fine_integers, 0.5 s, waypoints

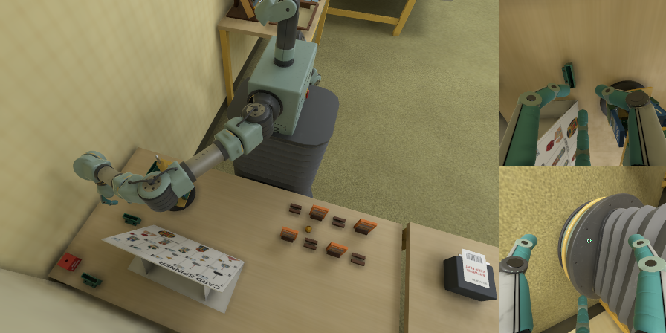R -78 -313 407, -12 48 -87, 42 82 39, 142, tips 0 -82 147, 71 41 147, -71 41 147. L 503 505 889, -1 0 -100, 41 -91 0, 45, tips 0 31 147, 27 -15 146, -27 -15 146. Base. Camera -128 759 1820, 19 -50 -85, -94 -33 -1
-7761,-31311,40743,-5769,-27799,-6715,14210,0,-8184,14667,7072,4082,14673,-7074,4083,14672,50344,50534,88910,30703,6645,-86,4549,0,3060,14652,2651,-1544,14639,-2681,-1548,14630,0,0,0

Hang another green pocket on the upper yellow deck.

-7762,-31312,40743,-5766,-27804,-6728,14210,0,-8180,14669,7068,4080,14675,-7068,4079,14675,50016,54696,80735,31469,431,41,4520,0,3068,14650,2656,-1557,14633,-2687,-1561,14625,0,0,0
